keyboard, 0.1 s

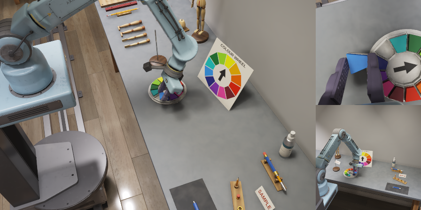R -46 855 820, -46 88 -15, -31 0 95, 29. Camera 1576, -5 75 66, 100 7 0

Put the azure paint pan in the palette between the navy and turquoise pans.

> a1 f1 w3 e4 x5
